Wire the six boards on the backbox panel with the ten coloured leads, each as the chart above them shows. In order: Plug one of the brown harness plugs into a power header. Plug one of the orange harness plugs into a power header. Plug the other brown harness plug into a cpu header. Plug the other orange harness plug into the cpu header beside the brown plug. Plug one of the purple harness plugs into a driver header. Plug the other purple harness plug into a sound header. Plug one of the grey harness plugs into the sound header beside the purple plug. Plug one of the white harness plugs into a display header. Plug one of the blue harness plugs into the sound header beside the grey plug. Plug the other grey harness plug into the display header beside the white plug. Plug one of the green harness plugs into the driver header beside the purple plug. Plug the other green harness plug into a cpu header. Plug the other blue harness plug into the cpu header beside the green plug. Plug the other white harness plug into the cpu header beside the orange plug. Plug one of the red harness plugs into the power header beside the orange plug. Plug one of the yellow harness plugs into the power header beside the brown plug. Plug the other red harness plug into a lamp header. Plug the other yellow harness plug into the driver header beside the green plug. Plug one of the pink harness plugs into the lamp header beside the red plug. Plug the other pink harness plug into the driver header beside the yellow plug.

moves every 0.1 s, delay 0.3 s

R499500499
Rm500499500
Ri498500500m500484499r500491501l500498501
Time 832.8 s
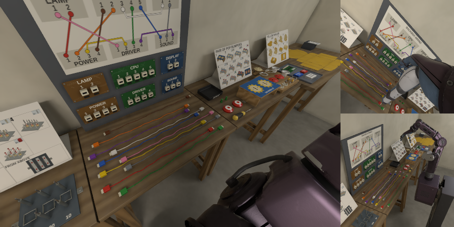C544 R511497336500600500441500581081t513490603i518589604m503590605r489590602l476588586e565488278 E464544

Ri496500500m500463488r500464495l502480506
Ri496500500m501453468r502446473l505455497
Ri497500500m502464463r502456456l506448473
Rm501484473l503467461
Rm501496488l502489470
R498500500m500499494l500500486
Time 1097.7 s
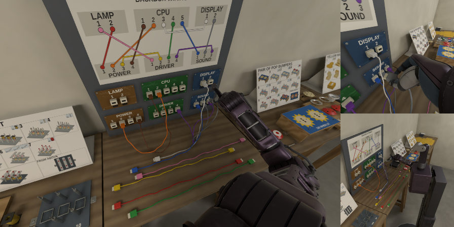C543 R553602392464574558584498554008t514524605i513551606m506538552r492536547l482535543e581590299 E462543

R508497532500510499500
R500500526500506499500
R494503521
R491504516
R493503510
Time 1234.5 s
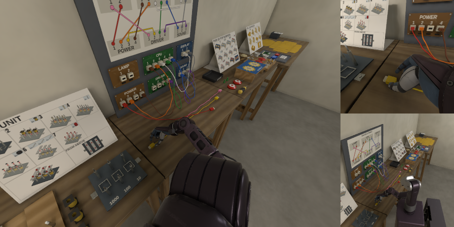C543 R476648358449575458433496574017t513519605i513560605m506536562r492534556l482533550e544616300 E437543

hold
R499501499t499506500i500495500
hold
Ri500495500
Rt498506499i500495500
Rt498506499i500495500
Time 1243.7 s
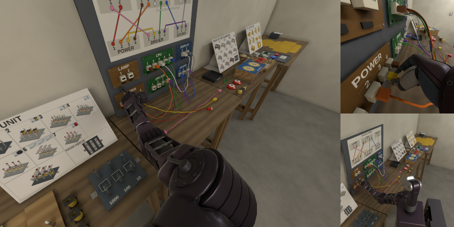C543 R448627423459574553576496565005t513528604i513554605m506538552r491536547l482535543e480599325 E437543

R496499501498500498500
R498503500507500506500
R498507499511500511500
R498506500510500510500
R497502500502500502500
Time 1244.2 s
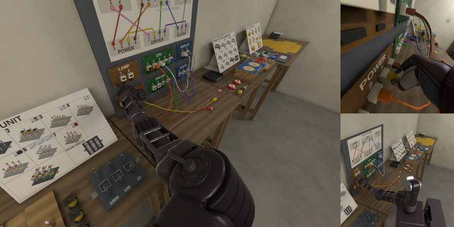C543 R448625423467583545576495565005t513528604i513554605m506538552r491536547l482535543e478594328 E437543

R496497502494500494500
R495495503489500490500
R495494503490500490500
R497498501498500498500t509534481i509462477
R498501499506500506500
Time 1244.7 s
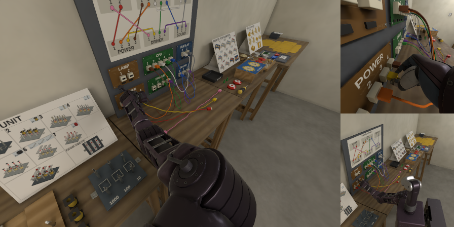C543 R448626424464580548576496564005t513528604i513554605m506538552r491536547l482535543e478593328 E437543

R498502499506500506500
R497501500503500503500
hold
hold
R499499499t505519493i504479492
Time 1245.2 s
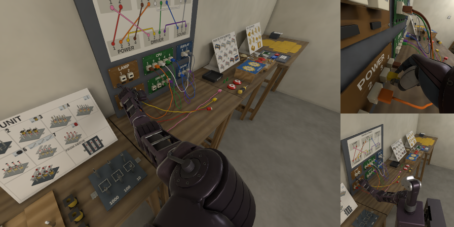C543 R448626424464580548577496564005t513528604i513554605m506538552r491536547l482535543e478594328 E437543

R501499498t501500500i500499500
Rt500498500i500502500
R500498498t499497500i498504500
R502497496t499492500i499506500m500499502r500500501l500500501
R506496492t500492500i500506500m500499506r501497503l501498502
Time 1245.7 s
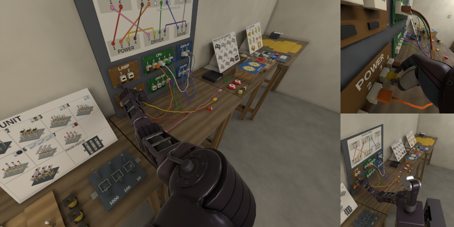C543 R449626423464580548577496564008t513527604i514555605m506538552r491536547l482535543e479596327 E437543

R511494488500500499500t500494500i500502500m500498506r500499504l500498504
R515492485i500499500m499499506r500498504l500499503
R515491484t500500501m499500504r500499505l500500502
R512493487m500500503r500499504l500501503e512513493
R507496492m500500502r500501503
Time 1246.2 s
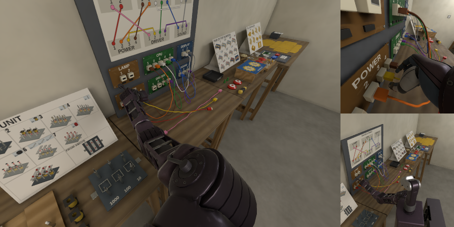C543 R452624420464580548577496564018t512518604i513562605m506536558r492535550l482533545e482602323 E437543

R503498497r500500502l500500501
Rr500500501l500500501
hold
hold
R506498496500499498500l501499501
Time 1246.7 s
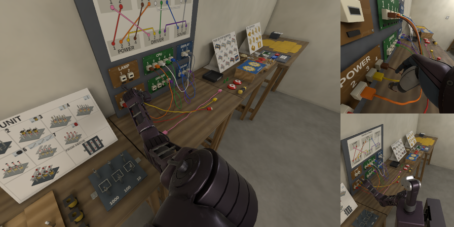C543 R456622415465580548577496564017t512519605i513560605m505536562r492534555l481534549e485606321 E437543

R513497492499496496500
R522496487497493493500e512512492
R530495483496490489500e511515487
R536495480496489487500e508516484
R538494480496489487500e505514484
R539494485496488486500e505509490
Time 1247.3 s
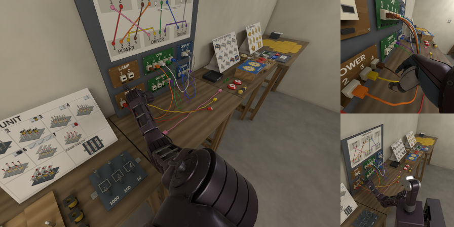C543 R463621412468584543571492570017t512519605i513560605m505536562r492534555l482533550e490611317 E437543

R541493492496488486500e507504497
R543492502496488486500e506497506
R546491510495488486500e504491514
R546489514495489486500e503487519
R546489515496489486500e504485521
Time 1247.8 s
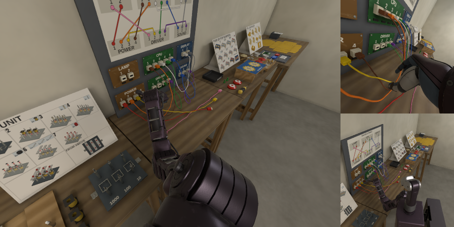C543 R485618405481593531551482584017t512519605i513560605m505536562r492534555l482533550e493615314 E437543

R546489516496488486500e505482522
R546490515496488486500e508481523
R544490514496489487500e519483522
R541491513496489488500e529486519
R532492510497492490500
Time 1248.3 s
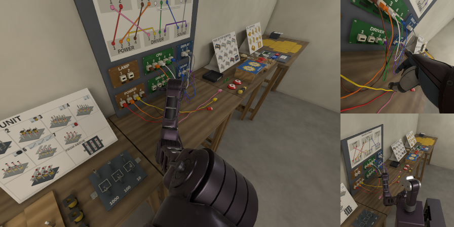C543 R510613412500598521526480594017t512519605i513560605m505536562r492534555l482533550e496606324 E437543

R520495506499495493500
R509497502
R502498499500499499500
hold
hold
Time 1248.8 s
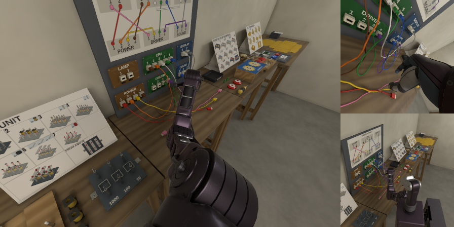C543 R527609418514598516509482598017t512519605i513560605m505536562r492534555l482533550e506601330 E437543

hold
hold
R499500499
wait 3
Re494496502
Re481492504
Re472488505
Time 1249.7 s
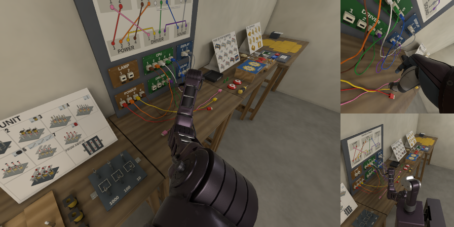C543 R527609418514598516508482598017t512519605i513560605m505536562r492534555l482533550e506601330 E437543

Re471485506
Re472481506
Re474478507
Re477478506
hold
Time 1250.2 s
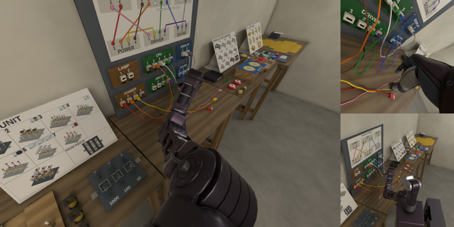C543 R528610418514598517508482598017t512519605i513560605m505536562r492534555l482533550e493595333 E437543

hold
hold
R500498499
R499494499e500492501
R499486499e500485501
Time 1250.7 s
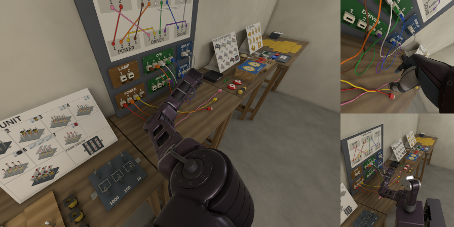C543 R528610418514598516508482598017t512519605i513560605m505536562r492534555l482533550e487590334 E437543

R500479499e501479501
R500473499e501476502
R500473498e501476502
R500475498e501477501
R500478499e502478501
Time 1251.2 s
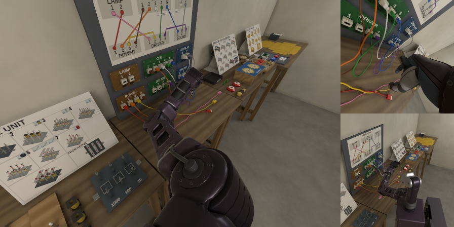C543 R527609418514598516508482598017t512519605i513560605m505536562r492534555l482533550e486589334 E437543

R500478499e502478501
R500479499e501479501
R500480499e501480501
R500484498e502482500
R500490498e502487499
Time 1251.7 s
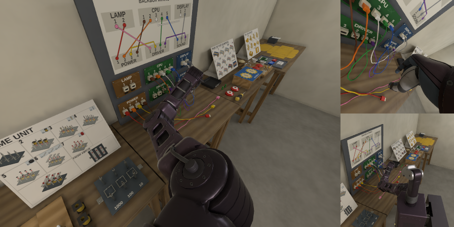C543 R527608418514598516508482598017t512519605i513560605m505536562r492534555l482533550e486588335 E437543

hold
hold
hold
hold
hold
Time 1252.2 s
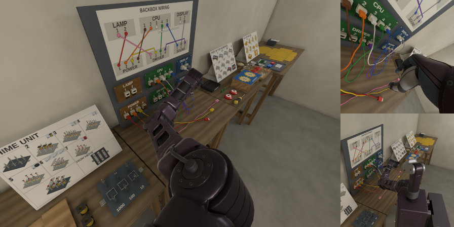C543 R527610418514598516508482598017t512519605i513560605m505536562r492534555l482533550e486589334 E437543

B499497500
B497490500
B493480500
B490471500
B487462499
B485456499
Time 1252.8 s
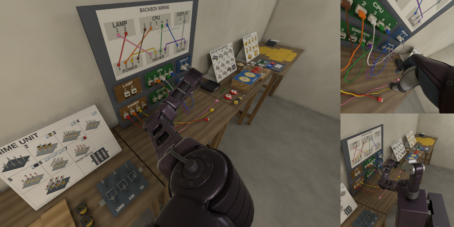C543 R528609419515597517508482598017t512519605i513560605m505536562r492534555l482533550e488589336 E437543

B484451499
B483449499
B483448499
B483449500
B484452500
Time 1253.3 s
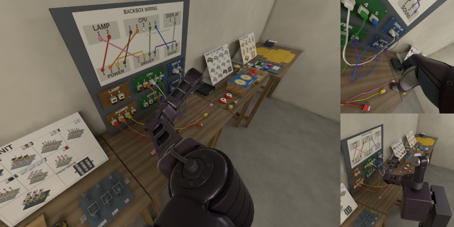C543 R528610418514598516508482598017t512519605i513560605m505536562r492534555l482533550e489589336 E437543

B485457499
B487464499
B490471500
B494480500
B497490500
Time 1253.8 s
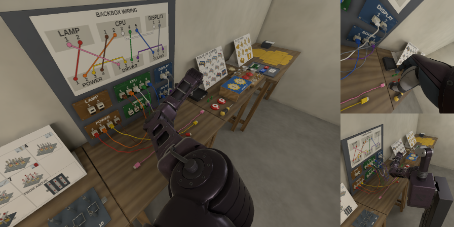C543 R527610418514598516508482598017t512519605i513560605m505536562r492534555l482533550e487589334 E437543

hold
hold
hold
hold
hold
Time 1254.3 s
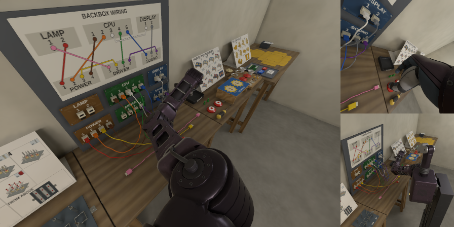C543 R527609417514598516508482598017t512519605i513560605m505536562r492534555l482533550e486589333 E437543

hold
hold
hold
E503500
E519500
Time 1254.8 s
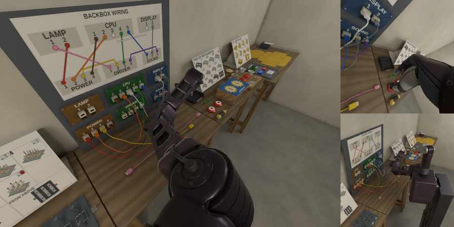C543 R527610418514598516508482598017t512519605i513560605m505536562r492534555l482533550e486589334 E437543

E543500
E560500
E556500
hold
hold
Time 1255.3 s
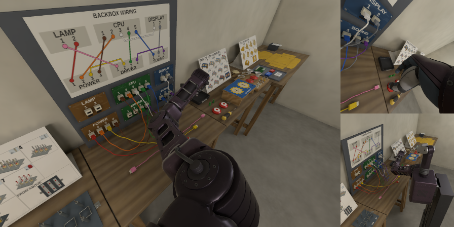C543 R553610412517598514522482596017t512519605i513560605m505536562r492534555l482533550e500589335 E445543

hold
hold
hold
hold
hold
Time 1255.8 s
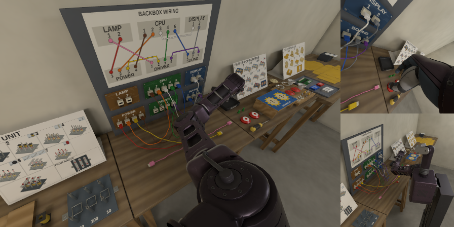C543 R575610404518598512534482593017t512519605i513560605m505536562r492534555l482533550e513589333 E453543

R498505494499499499500
R495513489498497497500
R490523481497494494500
R487531474496493493500
R486536470494492492500
R485539468494491491500
R485539468494491491500
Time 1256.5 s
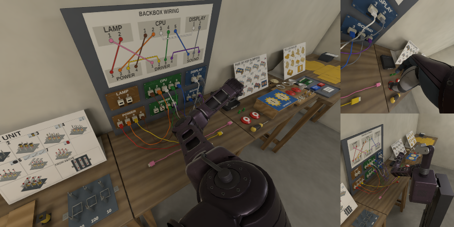C543 R572617398523597510527484595017t512519605i513560605m505536562r492534555l482533550e509598327 E453543

R485540469494491491500
R486540471494491491500e490525465
R486542474495492492500e491521467
R487544481496493494500e495517470
R489543487496495495500
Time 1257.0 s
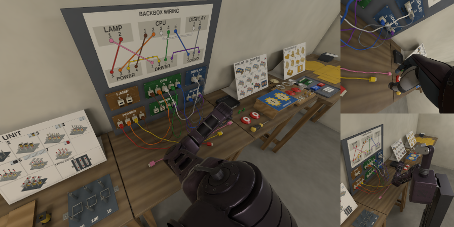C543 R565638382538592505509491599017t512519605i513560605m505536562r492534555l482533550e502614309 E453543

R492533493497496496500
R495522497
R497511498
hold
hold
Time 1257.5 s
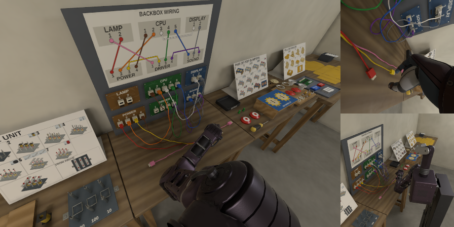C543 R560659374547588503498498600017t512519605i513560605m505536562r492534555l482533550e501621297 E453543

hold
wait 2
R497503500500502496500
R495508500500503493500
R491514501500506489500
R490517501501507486500
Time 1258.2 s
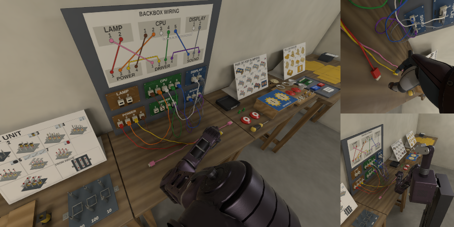C543 R560660374547588503498498600017t512519605i513560605m505536562r492534555l482533550e500621297 E453543

R490517501501507485500
R490517501501506487500
R492516501500504492500
R495515501500502496500e494486518
R499511500e499491513
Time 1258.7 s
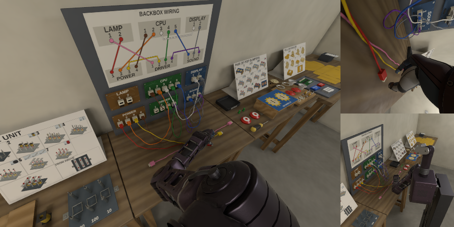C543 R556668375565576497509496600017t512519605i513560605m505536562r492534555l482533550e490615301 E453543

R499508499e501495508
Re502498504
hold
hold
Rt501507500i500494500
